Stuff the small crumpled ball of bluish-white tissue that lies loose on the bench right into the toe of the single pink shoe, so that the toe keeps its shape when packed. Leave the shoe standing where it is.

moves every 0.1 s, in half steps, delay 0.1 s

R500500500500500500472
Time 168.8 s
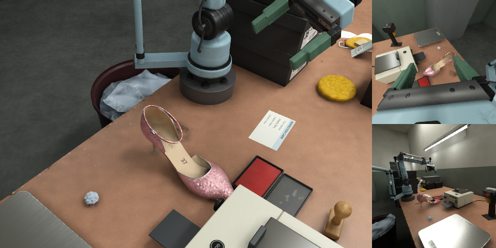C543 R539589392423551462448483584094

R488508496500500498500
R468522491502498494500
R440544484504496490500
R419560478506494486500
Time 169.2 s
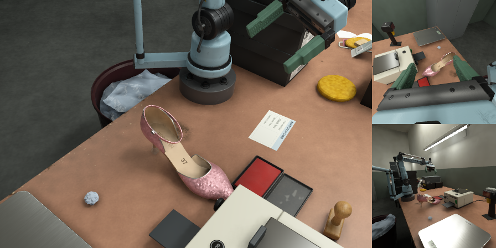C543 R536591391424553462447483583086

R403572473506494482500
R393578471507492480500
R393580471509492480500
R393580469508492482500
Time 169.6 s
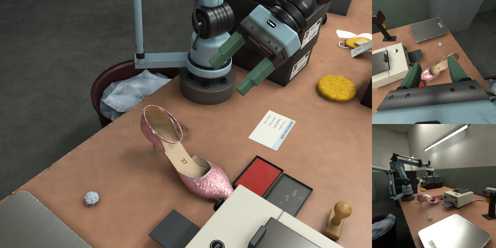C543 R515607385433564461441486580066

R391580469506492482500
R389580469507492480500
R391578469507490480500
R391578469507490480500
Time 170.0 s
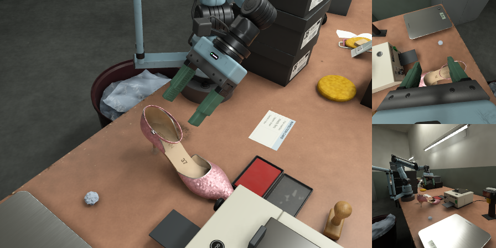C543 R495622379444573462436490576066

R393578469504490482500
R397578469504492482500
R405578469504492484500
R415576470504494486500
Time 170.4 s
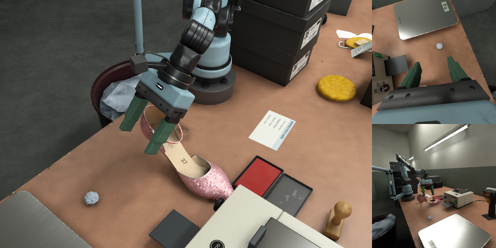C543 R477635374454580461431495572066

R425576470504494490500
R431578470502496490500
R439574472502496492500
R449566475502498494500
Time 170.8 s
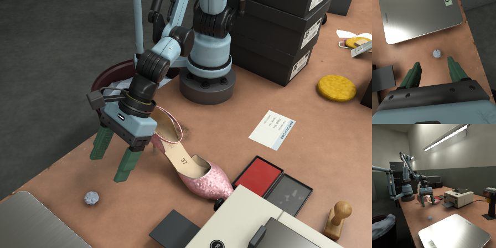C543 R463649368461584462428499570066

R465550481502498496500
R478534487
R488518494
R494510496
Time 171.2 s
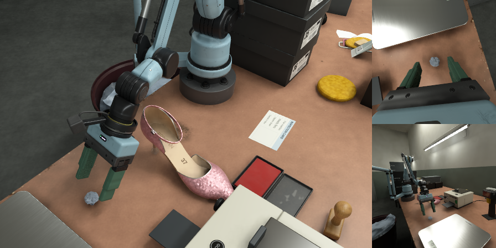C543 R457658365463585462427500569066

hold
hold
R500500500
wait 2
R494514496500500500486
R490526490
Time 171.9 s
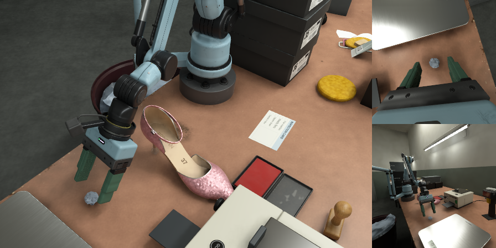C543 R456659365463585462428500569066

R488532488
R492524490
R496514496
hold
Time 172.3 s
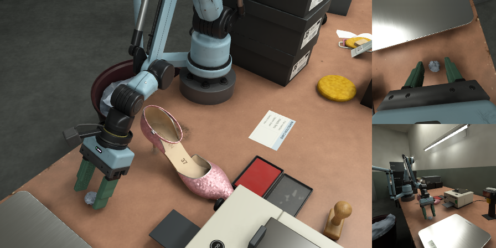C543 R455664363463585462428500569052

hold
R500500500500500498468
hold
hold
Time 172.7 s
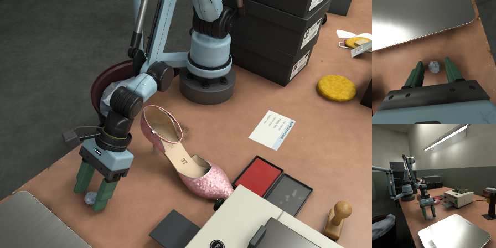C543 R454665362464585462428500569052

hold
hold
hold
hold
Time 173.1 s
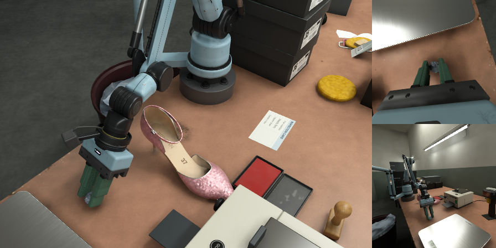C543 R454665363464585462428500569025

hold
R508476502504500500500
R520450507510500500495
R546424513518498500500
R572418518522498501500
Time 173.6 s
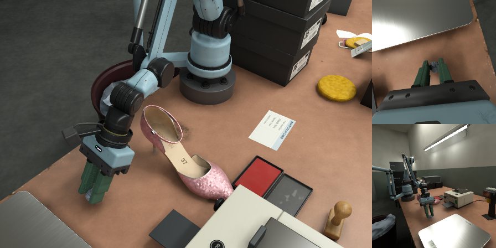C543 R457659363464587465428497569024

R601430523526498501500
R621450525528500499500
R637468528528500499500
R641478528528498499500
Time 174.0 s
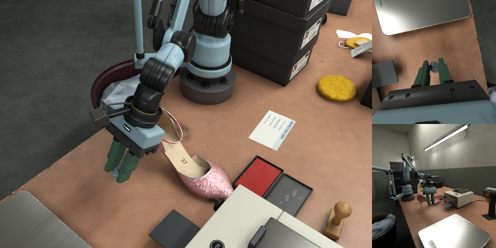C543 R476647368464591480427486567024

R639484530526498499500
R627490528526498499500
R605506531524500497500
R577522530522500497500
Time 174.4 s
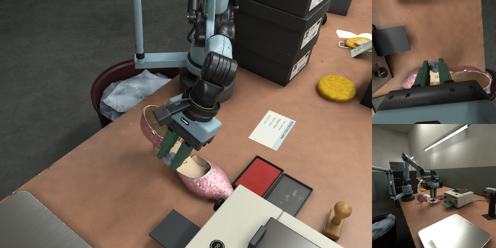C543 R500644373464593495426475563024

R547530527518500497500
R525526519512498498500
R512516510
R506510504502500500500
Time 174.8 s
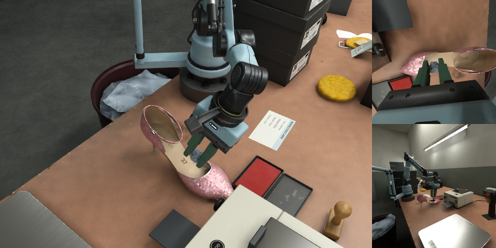C543 R509648378465594505426470559024

R502504502
hold
hold
R494516504
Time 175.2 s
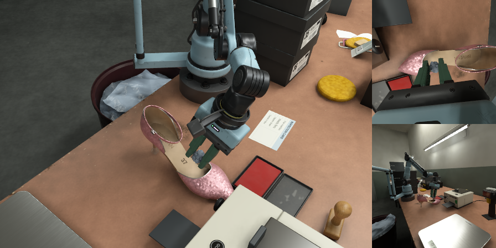C543 R509649378465594505426469559024

R490532508
R488540512500502500500
R492536510
R494530508
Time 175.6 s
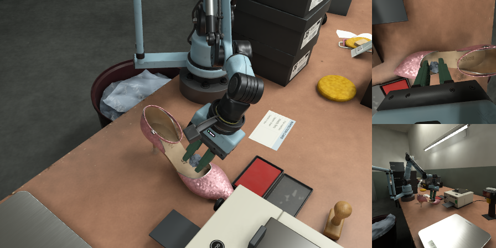C543 R508654380465594505426469560024

R496522504502500500510
R496512502502500500508
hold
hold
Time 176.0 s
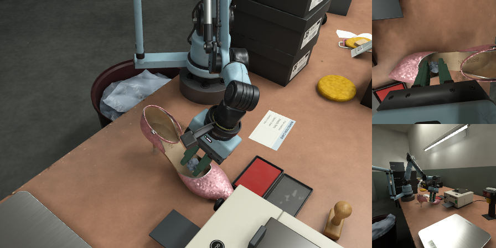C543 R507658380465594506426469560024

hold
hold
R502498500
R502486498498500498500
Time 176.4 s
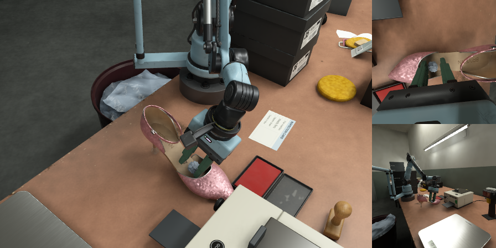C543 R507658380465594506426469560032

R504474496496500494540
R510470494494502484540
R516474492493504474540
R522486487491504466540
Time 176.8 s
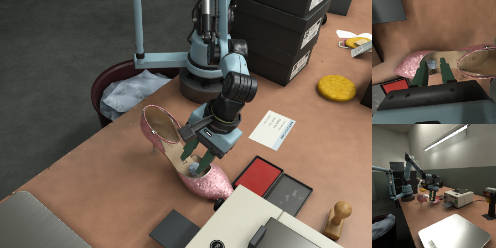C543 R509653379474596504425477562040

R526496483491502462540
R528506483491500464539
R524512485493500468500
R518514489495500476500
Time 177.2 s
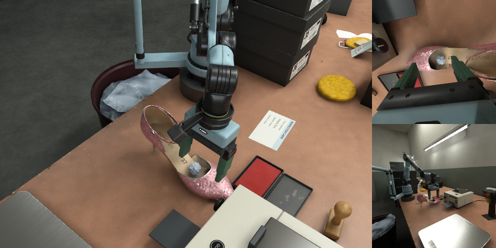C543 R513653377494600499422496563091

R510512492496500484500
hold
R502502500
hold
